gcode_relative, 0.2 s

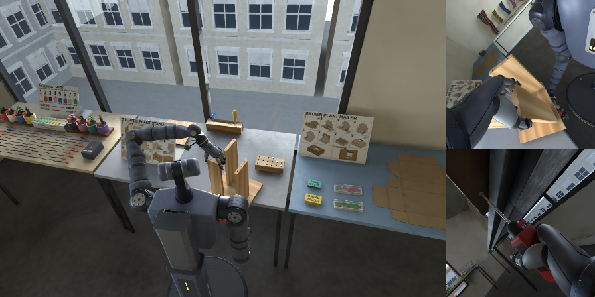R 344 -31 656, -11 99 9, 96 9 27, 0, tips 23 33 125, 21 47 113, 5 33 95, -8 32 95, -27 43 104. L 361 -61 1087, 0 0 -100, 30 95 0, 66, tips 12 -5 125, 22 -101 125, 4 -71 123, -13 -90 121, -28 -92 108. Base. Camera -723 -386 2225, 72 18 -67, 17 -98 -8

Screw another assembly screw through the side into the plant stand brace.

T2 G91 G1 X0.0 Y0.0 Z0.0 A0.0 B0.0 C0.0 S50.5
